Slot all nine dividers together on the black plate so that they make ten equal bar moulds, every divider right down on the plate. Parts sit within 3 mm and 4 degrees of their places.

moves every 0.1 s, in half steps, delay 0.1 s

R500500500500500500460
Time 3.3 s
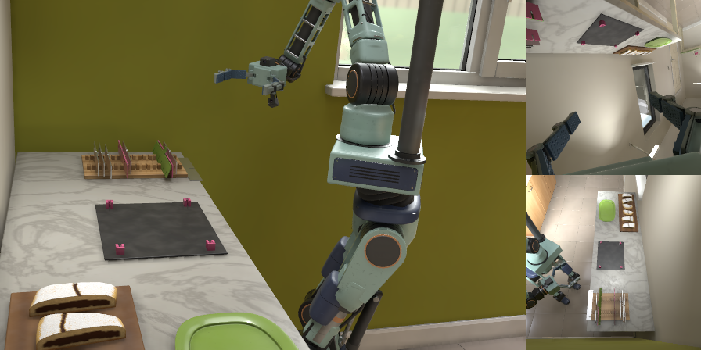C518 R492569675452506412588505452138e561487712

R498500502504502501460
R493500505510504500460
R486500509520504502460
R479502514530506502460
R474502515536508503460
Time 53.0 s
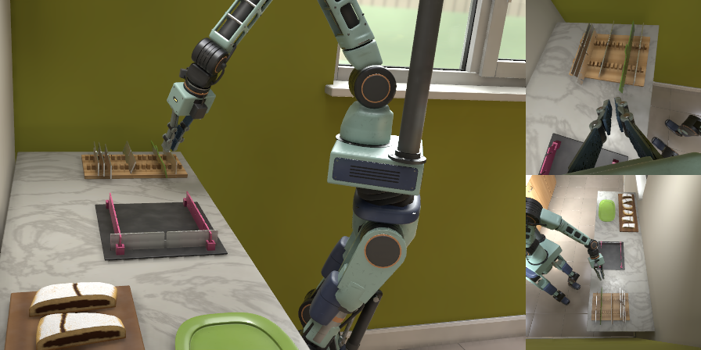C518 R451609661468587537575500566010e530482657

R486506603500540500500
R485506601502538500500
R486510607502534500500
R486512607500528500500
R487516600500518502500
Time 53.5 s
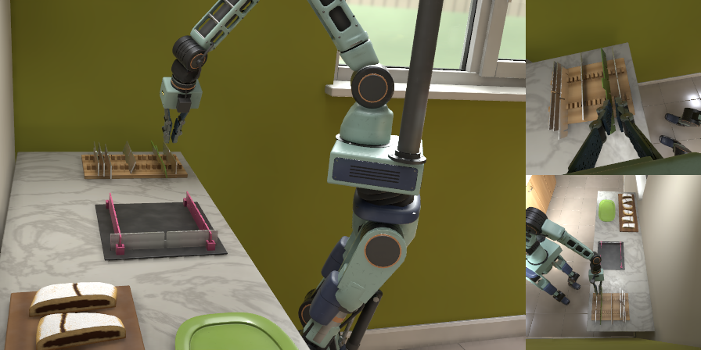C518 R447611689482587545593500537010e523487664

R488518585502508502500
R492520556
R495518532
R498510512500500500500
hold
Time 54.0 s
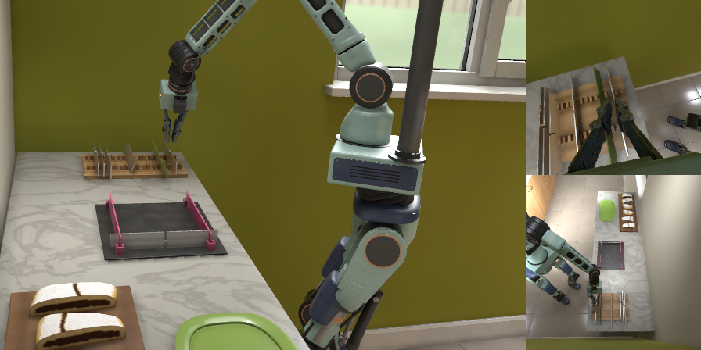C518 R445616706485587546595500531010e518492672

hold
hold
hold
R500520500
R500540502502500500500e478520489
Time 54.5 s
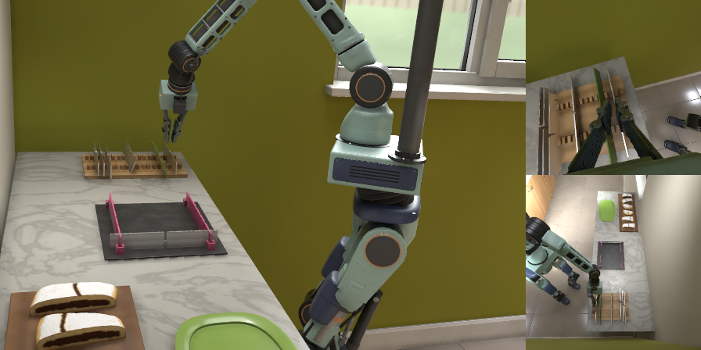C518 R445616706485587546595500531010e518492672

R500552502e470526488
R500550500e471526492
R500540500e478522495
R500530500e484516497
R500514500500498500500e492508498
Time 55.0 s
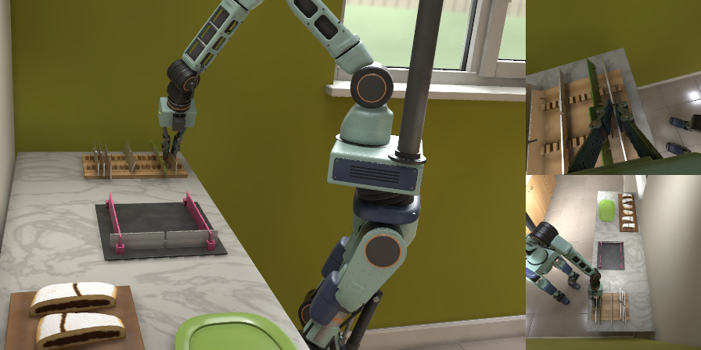C518 R445629706485587547595500530010e511498670

Re498502500
hold
hold
R500500500500500500490
hold
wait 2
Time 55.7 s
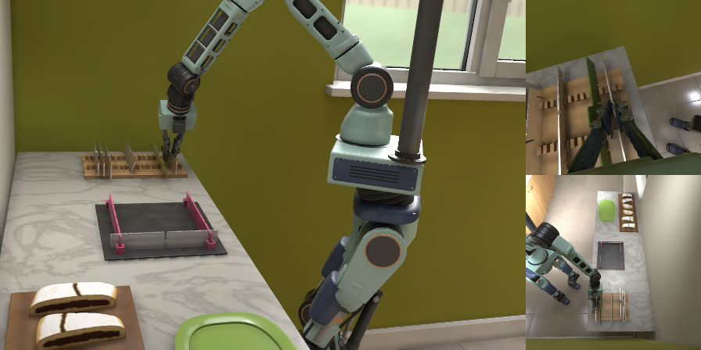C518 R445630706485587547595500531010e510499670

hold
hold
hold
hold
R500486500
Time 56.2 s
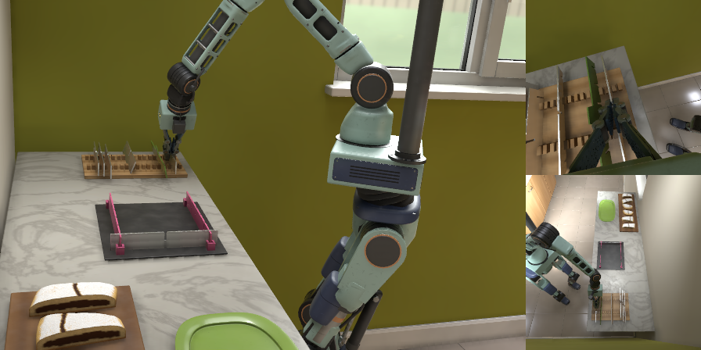C518 R445630706485587547595500531002e510499670

R500464500
R500440500
R500424498
R504424480
R507434446500498500500
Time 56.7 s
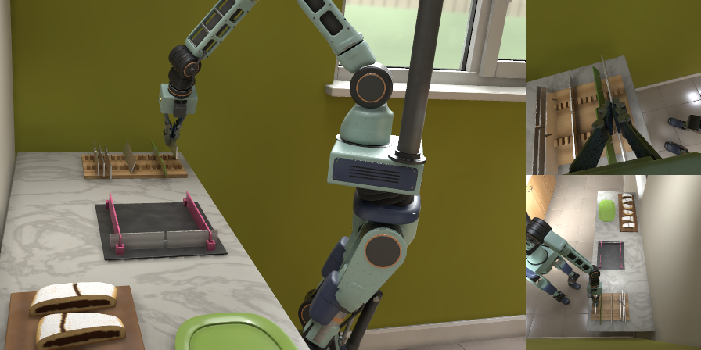C518 R445616705484587547595500531002e517493671

R509452416500492500500
R513472399500482498500
R512484396500472498500
R510490402500466500500e528480465
R511492406500464500500
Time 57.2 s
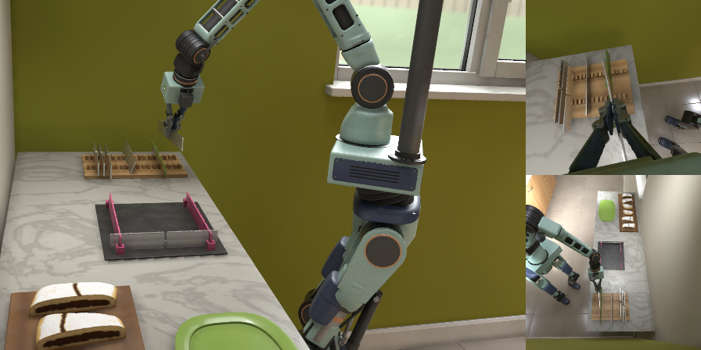C518 R448606681477587544589500546002e526485664

R512496404498462500500
R509498408498462500500
R509498408500462500500
R512500404500460498500
R512500404500460498500
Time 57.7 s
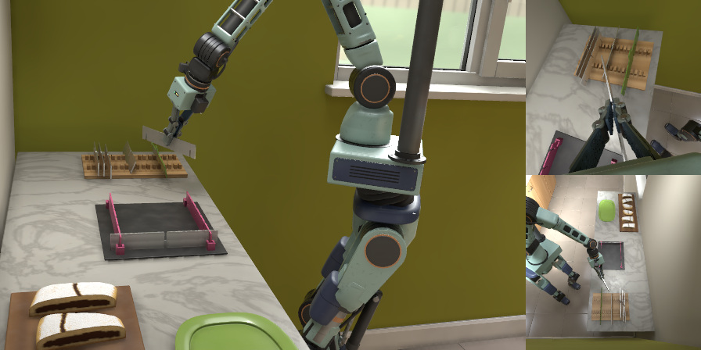C518 R451605656463587533567500575002e533481658

R510502406498462500500
R511502406498462500500
R511504406500462500500
R511504406500462500500
R511508406498462500500
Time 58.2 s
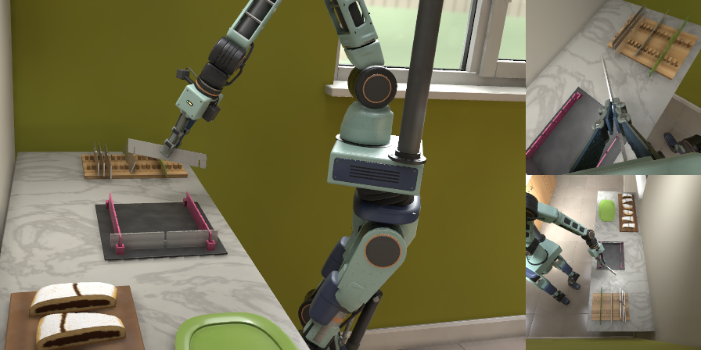C518 R454606630454587518536500593002e535480653

R511508406498462500500
R511508406500462500500
R511510406500460500500
R511512406500460500500e486510479
R510512406498460500500e485514476
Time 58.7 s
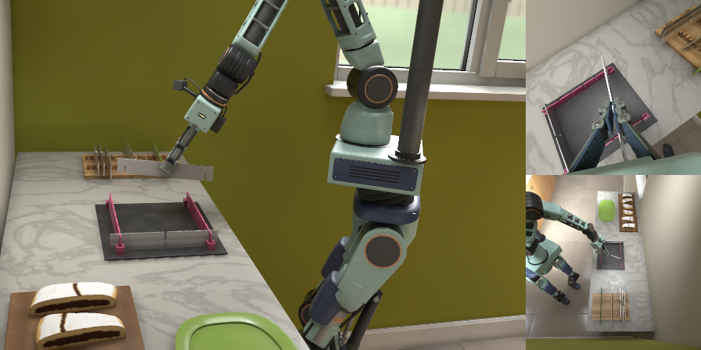C518 R458608605451587500500500600002e532482649

R512516402498464500500e477518475
R513522399500466500500e469526471
R512528402500474500500
R511534410498484500500
R508534432
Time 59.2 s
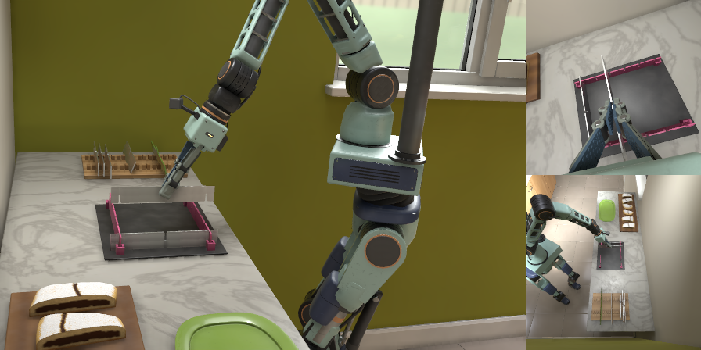C518 R461614579454587486471500596002e525488641

R503530464
R501520486
hold
R502502500
hold
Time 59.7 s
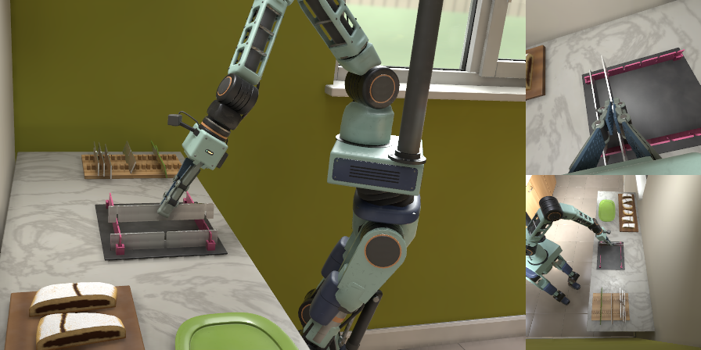C518 R462620571454587485470501595002e521493634

hold
R504504503
R505510503500498500500
R504514503
R502516500
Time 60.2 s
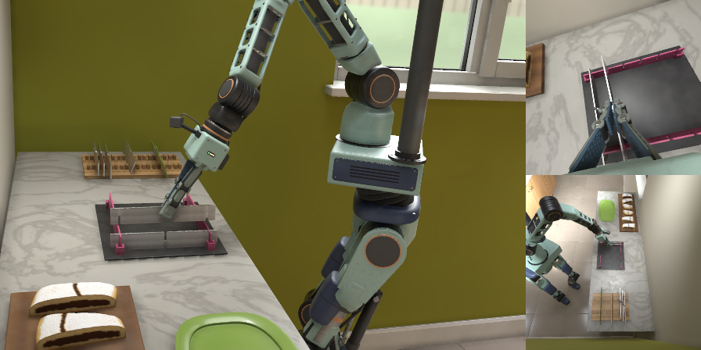C518 R463622572454587484469501595002e521493634

R500516500
R498520500
R496522499500500500500
R496522499
R496520499
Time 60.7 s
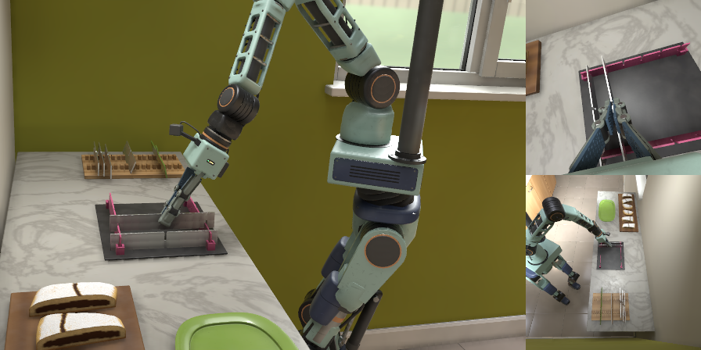C518 R462626572453587484469501595002e519496632

R496520499
R498520500
R500522500
R502524500
R502524500
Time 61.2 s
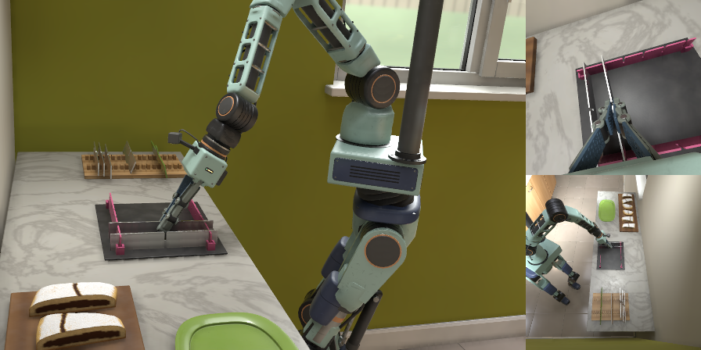C518 R462630572453587484469501595002e517498630

R502520500
hold
hold
R502508500
R502502500500500498510
R502500500500500498504
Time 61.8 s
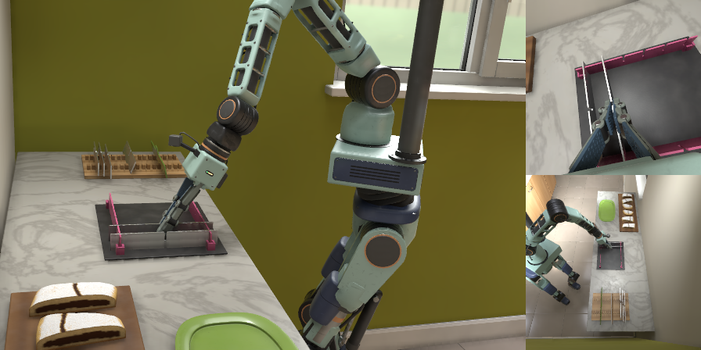C518 R462631572453587484469500595002e517499630

hold
R498498502
R498498502
R500486500
R500472500
